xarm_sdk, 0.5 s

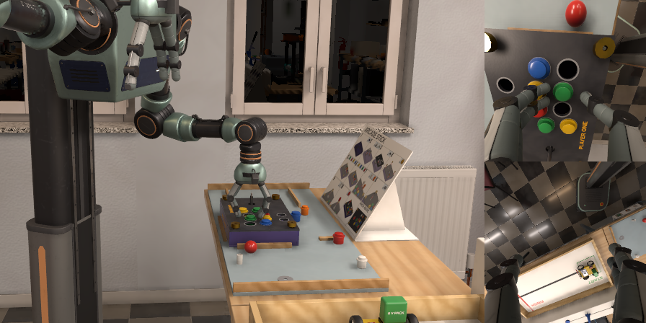R 329 -400 534, 0 0 -100, 0 100 0, 126, tips 0 -75 146, 12 74 147, -12 74 147. L 288 303 83, 0 1 -100, -91 -42 -1, 46, tips 0 32 145, 12 -31 147, -12 -31 147. Base. Camera 802 -1376 649, -30 93 -23, 95 31 2
right.set_servo_cartesian([328.6, -400.5, 533.7, 180.0, -0.1, -180.0])
right.set_gripper_position(850)
right.move_thumb(0.0, -74.9, 145.6)
right.move_index(11.5, 73.6, 146.7)
right.move_middle(-11.5, 73.7, 146.7)
left.set_servo_cartesian([287.9, 303.1, 82.7, -179.7, 0.2, -65.1])
left.set_gripper_position(307)
left.move_thumb(0.0, 31.7, 145.4)
left.move_index(11.5, -30.6, 147.0)
left.move_middle(-11.5, -31.3, 146.8)
base.move(0.0, 0.0, 0.0)

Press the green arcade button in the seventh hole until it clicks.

right.set_servo_cartesian([329.6, -400.0, 533.7, 180.0, -0.1, -180.0])
left.set_servo_cartesian([317.9, 316.4, 95.4, -170.3, -0.4, -64.7])
left.set_gripper_position(313)
left.move_thumb(0.0, 31.1, 144.8)
left.move_index(11.5, -32.2, 146.7)
left.move_middle(-11.5, -31.2, 146.1)
base.move(0.1, 0.1, 0.0)
